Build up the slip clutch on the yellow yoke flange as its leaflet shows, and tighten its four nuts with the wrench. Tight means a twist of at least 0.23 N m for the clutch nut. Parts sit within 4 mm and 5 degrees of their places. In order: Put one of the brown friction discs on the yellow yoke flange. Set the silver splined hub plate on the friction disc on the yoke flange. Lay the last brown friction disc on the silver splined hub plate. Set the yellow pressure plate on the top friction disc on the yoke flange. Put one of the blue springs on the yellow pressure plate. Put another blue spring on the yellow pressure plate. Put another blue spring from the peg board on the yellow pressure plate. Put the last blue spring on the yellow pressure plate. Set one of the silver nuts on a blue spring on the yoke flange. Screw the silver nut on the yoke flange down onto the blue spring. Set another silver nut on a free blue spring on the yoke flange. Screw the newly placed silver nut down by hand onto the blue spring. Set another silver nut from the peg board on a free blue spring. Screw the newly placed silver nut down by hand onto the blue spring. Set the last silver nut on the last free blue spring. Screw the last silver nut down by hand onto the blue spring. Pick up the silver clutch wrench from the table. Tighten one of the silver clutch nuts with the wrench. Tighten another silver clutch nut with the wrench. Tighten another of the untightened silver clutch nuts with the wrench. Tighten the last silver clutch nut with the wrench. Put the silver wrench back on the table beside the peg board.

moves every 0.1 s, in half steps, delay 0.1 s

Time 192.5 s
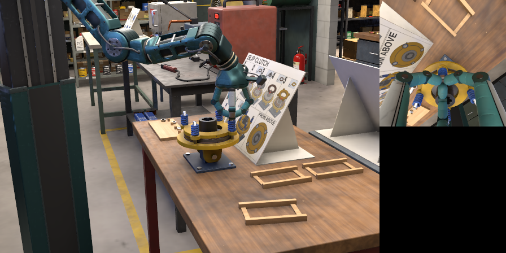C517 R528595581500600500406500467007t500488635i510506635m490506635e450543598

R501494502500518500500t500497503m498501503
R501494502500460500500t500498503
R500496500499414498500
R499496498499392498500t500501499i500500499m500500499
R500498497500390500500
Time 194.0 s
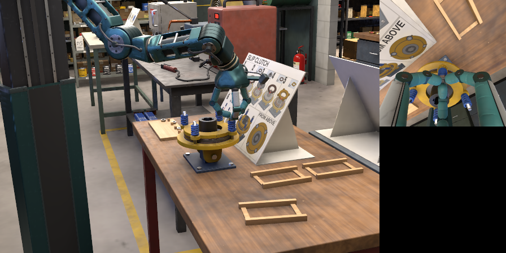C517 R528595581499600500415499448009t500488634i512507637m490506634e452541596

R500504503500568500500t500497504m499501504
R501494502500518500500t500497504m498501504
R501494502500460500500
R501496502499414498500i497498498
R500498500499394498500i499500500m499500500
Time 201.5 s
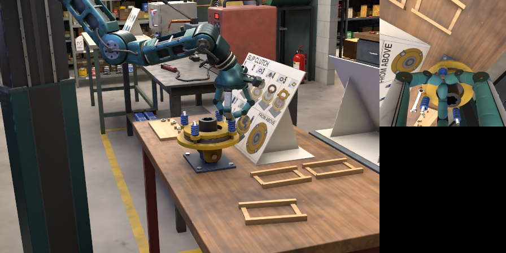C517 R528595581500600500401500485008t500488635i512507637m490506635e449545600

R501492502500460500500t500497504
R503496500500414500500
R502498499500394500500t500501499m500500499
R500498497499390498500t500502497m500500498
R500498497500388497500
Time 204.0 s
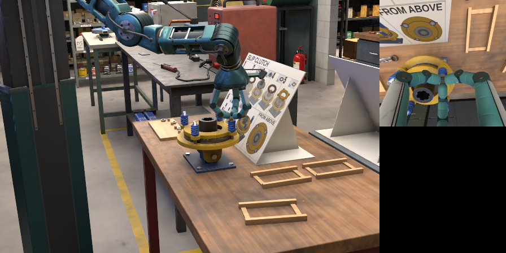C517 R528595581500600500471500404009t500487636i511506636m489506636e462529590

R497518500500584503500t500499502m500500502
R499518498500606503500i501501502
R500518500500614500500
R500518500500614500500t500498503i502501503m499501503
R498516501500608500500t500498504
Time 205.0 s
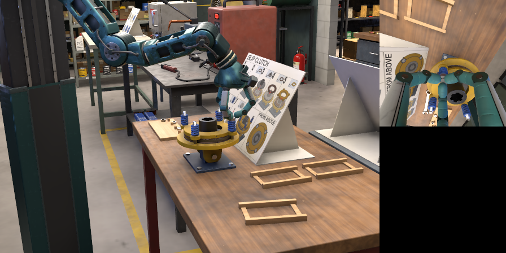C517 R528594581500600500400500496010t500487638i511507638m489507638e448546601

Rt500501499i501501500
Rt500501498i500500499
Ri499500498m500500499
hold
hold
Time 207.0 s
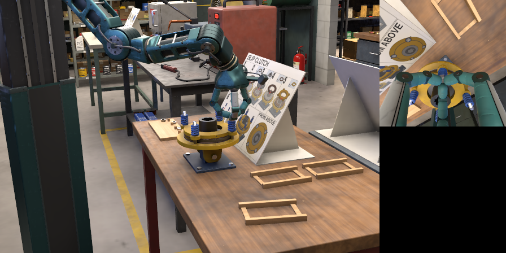C517 R528595581500600500417500445007t500488635i510506636m490506636e452541596

R503496500
R500496500t500501500i500500499m500500499
hold
Rt500501498
Rt500501499
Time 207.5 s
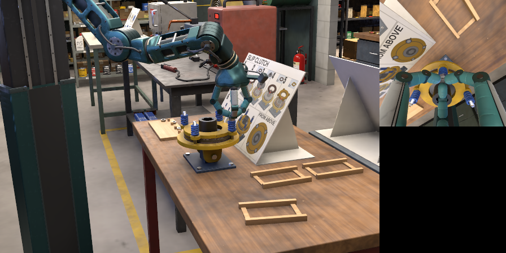C517 R528594581500600500416500446010t500487638i511506637m489506637e452541596

hold
hold
R500494500t500497500i502501500m497502500
R498488501499500498500t500491500i507504500m492504500
R494476509496492488500t500490500i509505500m491505500
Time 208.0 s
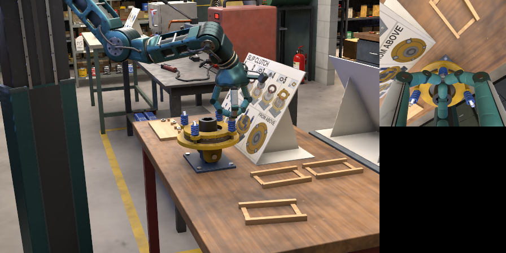C517 R528593581500600500416500446010t500487637i511507636m489507636e452541596

R487472520493480478500
R476478538489472468500
R468488554486466461500
R460498567486464458500
R456504575486464458500
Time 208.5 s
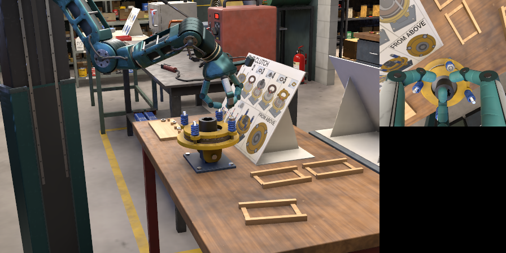C517 R524588588523597494429513431030t500477637i520512636m480512636e439552603

R453510580487466460500
R453514585490468463500
R451518591493470468500
R448520594497472472500
R447522597502476479500
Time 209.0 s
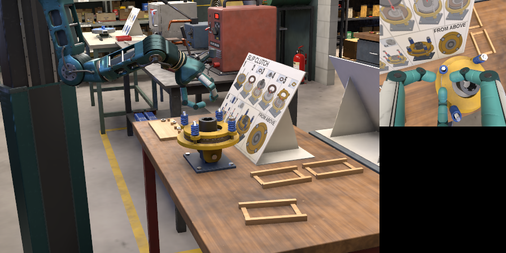C517 R513590611558582496461524411030t500477637i520512636m480512636e410561615

R447524599506478485500
R447526599511478492500
R447526599513480498500
R448528601515482506500
R448528598514486515500
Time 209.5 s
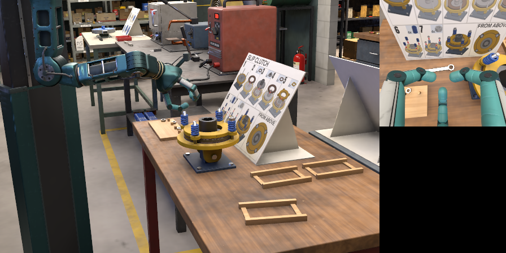C517 R499596639566574514483533407030t500477637i520512636m480512636e392562618

R452530596514490522500
R453530595512492526500
R457528589506496531500
R459528585502500533500
R463530580499504536500
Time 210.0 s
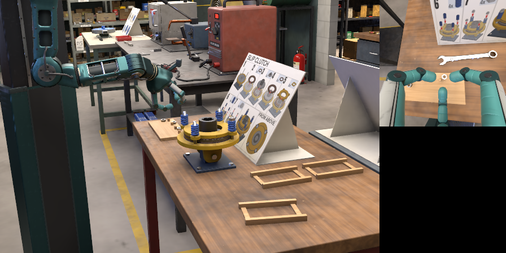C517 R485604665549583526483538409030t500477637i520512636m480512636e391561615

R466530575493506538500
R467530569489508538500
R469532568483512538500
R472536563477514537500
R476538555476514535500
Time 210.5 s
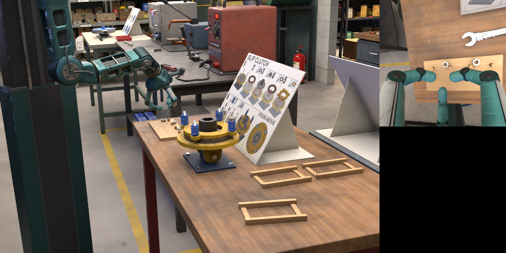C517 R475613685519597516465522409030t500477637i520512636m480512636e405562621

R483532535481512524500
R492522516488506514500
R496512505495502506500
hold
R500500500
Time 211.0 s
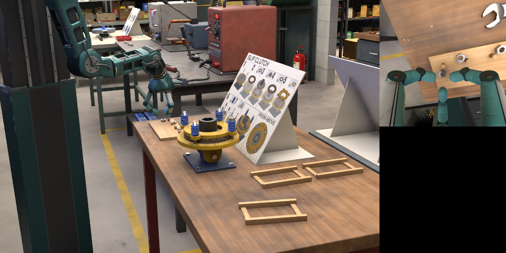C517 R471621693500600500456500410030t500477637i520512636m480512636e416559632

R500500500500500500500
hold
hold
R500516500500502500500
R500530500500504500500
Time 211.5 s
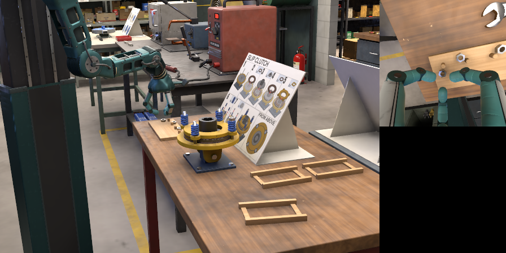C517 R471621693500600500456500410030t500477637i520512636m480512636e416559632

R501530502500504500500
R501524502
R500518500
R497512500
hold
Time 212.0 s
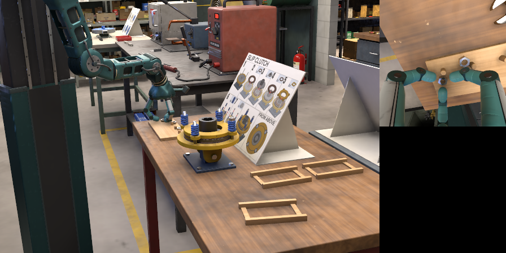C517 R471628693500600500453499411030t500477637i520512636m480512636e416559633

hold
hold
hold
Rt500503500i498499500m502499500
Rt500505500i496498500m504498500
Rt500505500
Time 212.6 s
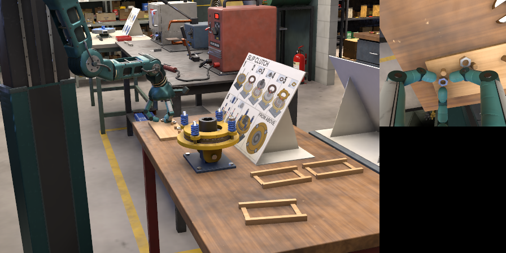C517 R471628694500600500453500411028t500478636i520511636m480511636e416559633

Rt500504500i496498500m504498500
Rt500503500i496498500m504498500
Rt500503500i496498500m504498500
Rt500504500i496498500m504498500
Rt500499500i499500500m501500500
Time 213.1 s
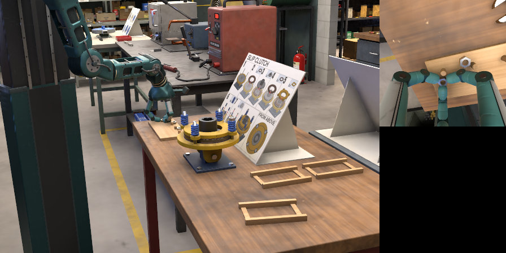C517 R471628693500600500453500411016t500484637i514508637m486508637e416559633

Rt500500499i497499498m503499498
Rt500502497i495497496m505497496
hold
Rt500504498
hold
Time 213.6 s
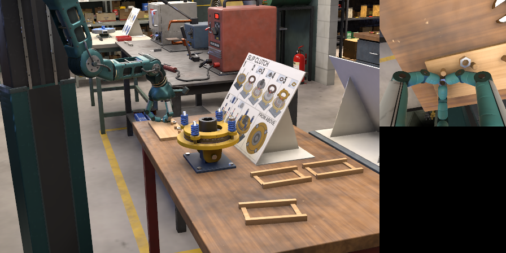C517 R471629693500600500453500411014t500484635i513507635m487507635e416559633

hold
R502494499
R502486499502500499500
R502470496505498496500
R503454490510496490500
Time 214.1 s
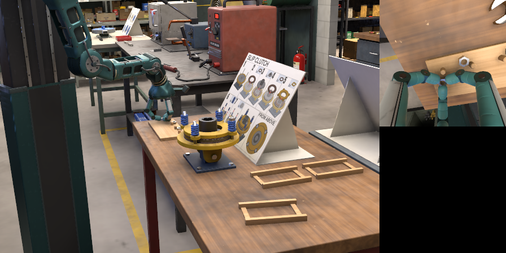C517 R471626693501600501454501411013t500485636i513507636m487507635e416559632

R512450473520494477500
R519452456531492467500
R524456445530492463500
R529460441524492462500
R533464441519494461500
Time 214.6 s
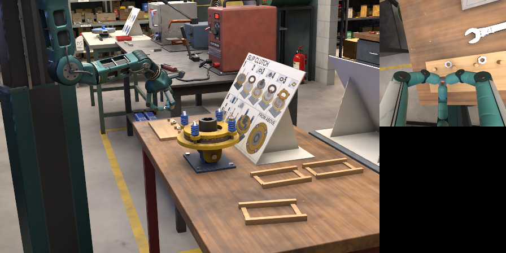C517 R476613684525594522464530412013t500485636i513507635m487507635e403562619

R535466439513496463500
R538468434505496464500
R540466430501496464500
R544464422495498466500
R547462415487498470500
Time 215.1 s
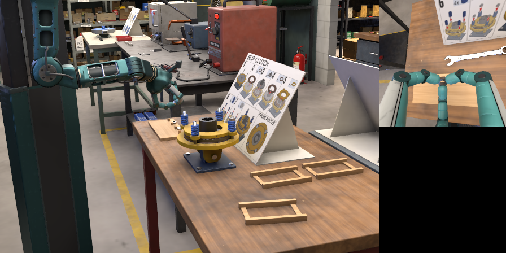C517 R487603666553579531481546413013t500485636i513507636m487507635e390561614

R551462412480500477500
R554462412476500485500
R557464413472500493500
R556466411471498504500
R554470412472498516500
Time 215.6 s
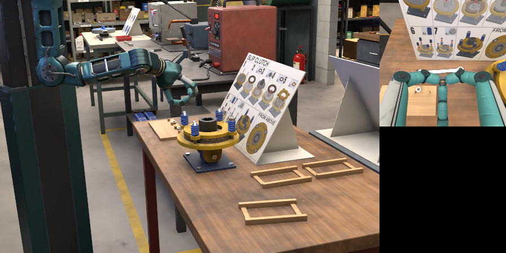C517 R501593642564575517489531405013t500485636i513507635m487507636e394562617

R554472415474498525500
R553478421475496534500
R551480425478494541500
R547486430485492546500
R543492433490492550500
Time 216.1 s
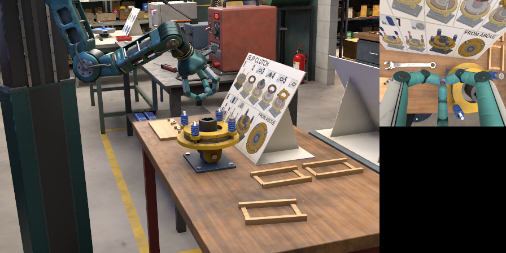C517 R514587619540592501489506401013t500485636i513507636m487507635e424559613

R537502445495492551500i497497498m504496498
R527508460497492547500i497497498m504496498
R516512475498494531500i497497498m504496498
R507514490500496517500i496496497m503496497
R500510497500498507500i496496498m503496497
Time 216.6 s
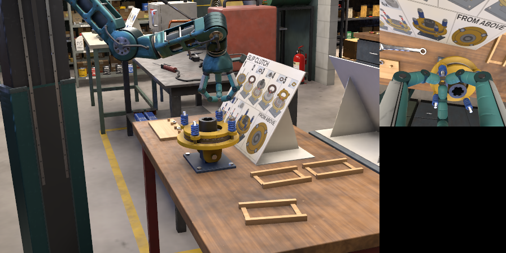C517 R521589608502600500495500400013t500485636i513507636m487507636e454542605

Ri496496498m503496497
R498500501500500500500i497496497m503496497
Ri497496497m503496497
Ri497496497m503496497
Ri497496497m503496497
Ri497496497m503496497
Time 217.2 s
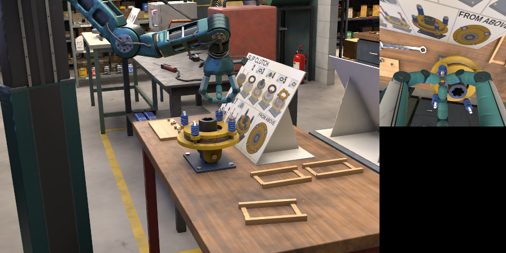C517 R520590608500600500496500400013t500485636i513507636m487507636e456540604

Ri497496497m503496497
R499502498i497496498m503496498
R499506498i497496498m503496498
R499512498i497496498m503496498
R500520500i497496497m503496497
R500522500498500501500i497496497m503496497
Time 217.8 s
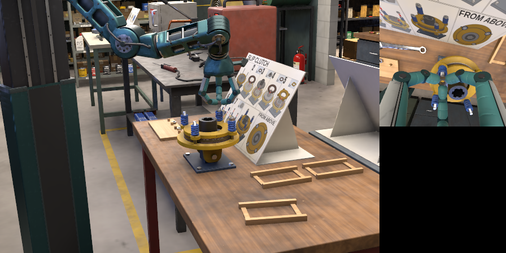C517 R520591607500600500496500400013t500485636i513507636m487507636e456541604

R500518500i497496497m503496497
R500510500i497496498m503496498
Ri497496498m503496498
Ri497496498m503496498
Ri497496497m503496497
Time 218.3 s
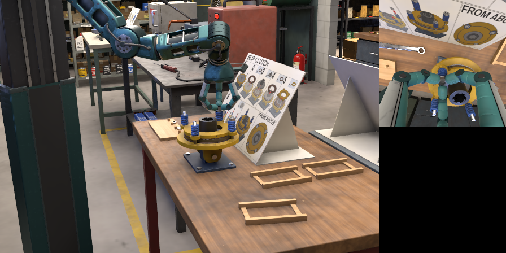C517 R520595607500600500496500400013t500485636i513507636m487507636e455541605

Ri497496497m503496497
R500502500500506500500i497496497m503496497
R500504500500536500500i497496498m503496498
R500506500500566500500i497496498m503496498
R499506498499580498500i497496498m503496497
R500504500499584498500i497496498m503496497
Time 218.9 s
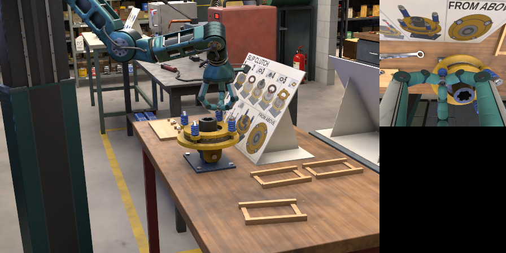C517 R520595607499600500471500404013t500485635i513507635m487508636e451544605

R500504500500584500500i497496498m503496498
R500504500502584499500i497496498m503496498
R500504500500584500500i498497498m503496498
R500504500500578500500i498497498m503496498
R500504500499550498500i498497499m503496498
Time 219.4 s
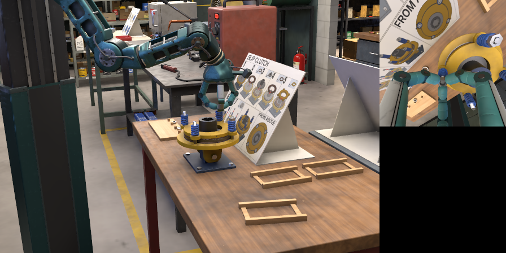C517 R520596607500600500412500453013t500485635i513507635m487508635e441551610

Ri497496499m503496498
Ri497496499m503496498
R500504500i497496498m503496498
Ri498497498m503497498
Rt500501500i499499500m501499500
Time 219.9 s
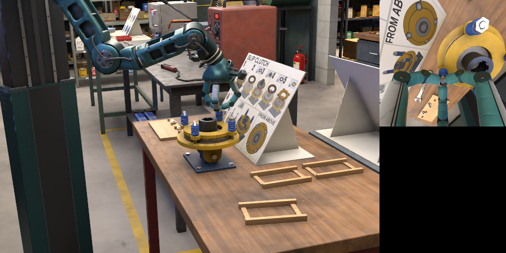C517 R520596607501600500404500473013t500485635i513507636m487508635e439552612

Rt500499500i501500500m499500500
Rt500498500i501501500m499501500
Rt500498500i502501500m498501500
Rt500497500i502501500m498501500
Rt500498500m498501500
Ri502501500
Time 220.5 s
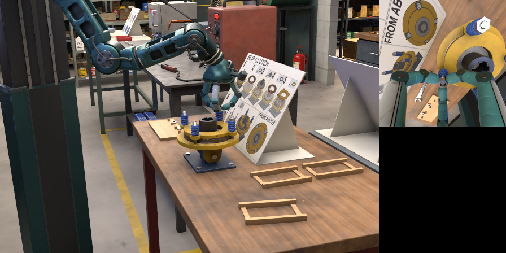C517 R520596607500600500404500473019t500482636i515509636m485509636e439553612

R500496500
R500486500
R500476500t500499501m499500501
R500482500
R500492500
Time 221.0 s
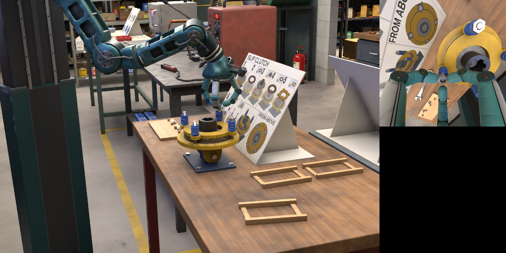C517 R520593607500600500404500473022t500481636i516510636m483510636e440552612

hold
hold
hold
R500500500501454502500t500505500i496498500m504497500
R500500500501408502500
R503498498500390500500t500505500i496498500m505497500
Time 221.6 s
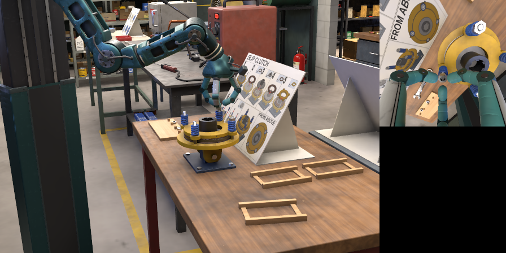C517 R520593608499600500408499461021t500481636i516509636m484509637e441551611

R502500499500388500500t500501499i498499499m502499498
R502500499503390500500t500506496i492495494m508495494
R500500500503398500500t500500499i498499499m502499499
R500510500500436500500t500504498i494496496m507496496
R500522500500484500500t500499502i503501503m497502503
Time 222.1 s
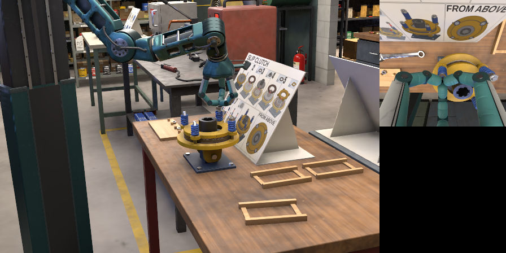C517 R520593607500600500485500401004t500489634i509505633m492505633e454542605

R500518500501542502500t500502500i498499500m502499500
R499514498501590502500t500497504i503502504m495503505
R498514497500610500500t500497505i504502505
R497514500498614501500t500496505i505503505m494504506
R497516500501614502500t500496505i505503505m493504506
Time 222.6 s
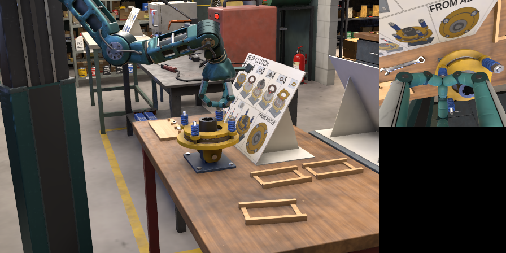C517 R520594607500600500445500416003t500490634i508505634m492504633e448547607

R498514501500606500500t500495505i505503505
R498504501500566500500t500495505i505503505m493504506
R498494501500518500500t500495505i505503505m493504506
R500494500500460500500t500495504
R502498499500414500500i502501501m498501501
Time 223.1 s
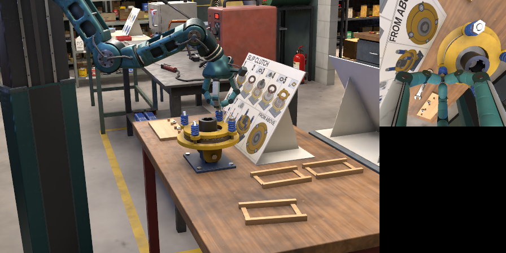C517 R520593607500600500405500470012t500486638i512507638m487508638e440552611

R502500499500394500500t500499501i498499498m503498498
R502498499500390500500t500503498i497498497m504498497
R502498499500390500500t500504497m504498497
R503500500502396499500t500503497
R500512500503436500500t500503497
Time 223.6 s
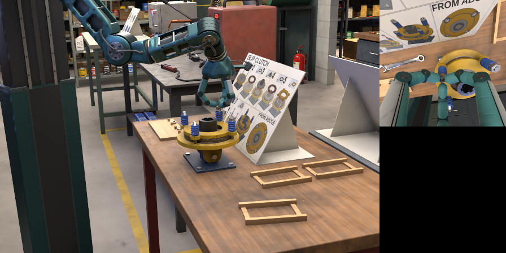C517 R520593607500600499467499406012t500485639i512507637m488507638e451545606

R500522500501486502500
R499520498498544501500
R499518498498588501500t500499501
R497518500501608502500t500498502
R498518501501614502500t500498503m499501503
